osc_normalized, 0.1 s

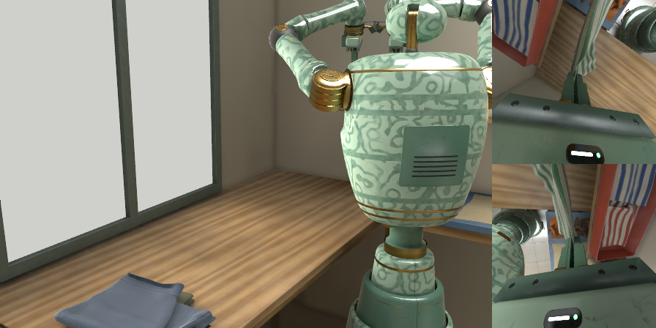R 398 -77 556, 27 -11 -96, 89 -35 29, 4. L 455 57 557, 27 -12 -96, -89 35 -29, 4. Base. Camera -1452 592 685, 97 -7 -25, -7 -100 -1

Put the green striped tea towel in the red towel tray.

[0.000, 0.000, 0.000, 0.000, 0.000, 0.000, 0.94, 0.000, 0.000, 0.000, 0.000, 0.000, 0.000, 1.00, 0.049, -0.030, -0.079]
